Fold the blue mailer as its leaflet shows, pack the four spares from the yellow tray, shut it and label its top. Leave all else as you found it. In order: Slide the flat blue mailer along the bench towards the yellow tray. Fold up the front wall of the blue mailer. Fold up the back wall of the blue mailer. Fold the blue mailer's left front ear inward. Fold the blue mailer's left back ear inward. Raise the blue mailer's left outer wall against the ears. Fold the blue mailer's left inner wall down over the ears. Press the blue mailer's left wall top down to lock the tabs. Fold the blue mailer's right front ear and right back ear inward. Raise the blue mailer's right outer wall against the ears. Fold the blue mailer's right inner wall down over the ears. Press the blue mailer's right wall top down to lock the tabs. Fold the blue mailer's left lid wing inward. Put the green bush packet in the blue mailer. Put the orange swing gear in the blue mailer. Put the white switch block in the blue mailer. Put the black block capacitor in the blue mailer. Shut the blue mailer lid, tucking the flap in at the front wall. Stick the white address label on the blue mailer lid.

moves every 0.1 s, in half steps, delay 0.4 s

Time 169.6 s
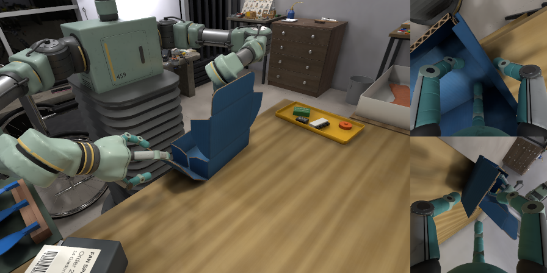C534 R460599359553557562537418544070t500457647i537522646m463521646e363565348 L513622422509599508568488573055t500536647i530483646m470481646e542558479

hold
R502508503 Lm496502501
Lt500499500
hold
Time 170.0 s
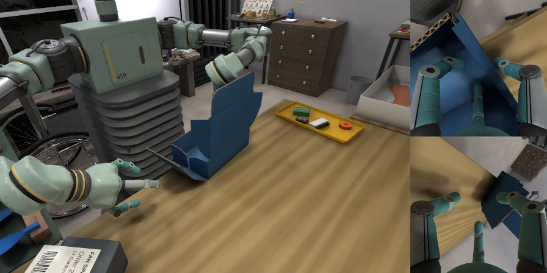C534 R456612355550564559542423549070t500457647i537522646m463521646e362567348 L513622422509599508568488573055t500536647i530483646m470481646e542558479

Li525486503
Lm495502501
hold
R502496503
Lt500499501
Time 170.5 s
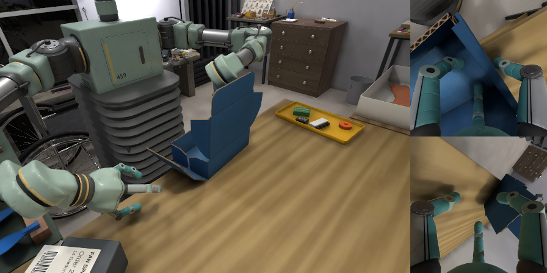C534 R456613356549564558542423549070t500457647i537522646m463521646e362568348 L513622422509599508568488573055t500536647i530483646m468483646e542558479

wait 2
Li525486503
hold
Lt500500499m498499501
R511494514502498499500
R526488533504498495500 Lm499498501
R545482557507498493500
R559478574509500492500 Li526486503m500497502
R567476583511500491500
R571474585512500490500
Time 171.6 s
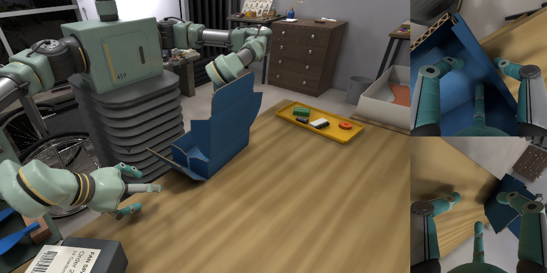C534 R457613356549564559542423549070t500457647i537522646m463521646e363568348 L513622422509599508568488573056t500536647i530482646m467484646e542558479

R572472587512500490500 Li525486502m500496501
R571472585512500490500
R566474581511500491500
R558476572 Li525486502
